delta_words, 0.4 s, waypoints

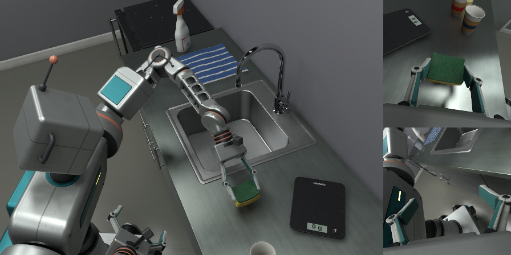R -255 957 594, 6 48 87, 81 49 -32, 144. L 72 1015 725, 30 66 -69, -92 0 -39, 78. Camera 1994, -7 69 72, 99 11 0

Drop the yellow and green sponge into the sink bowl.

R right 0 open 1 L right 13 down 2 away 98 tipaway 1 ccw 15 tipleft 1 close 1
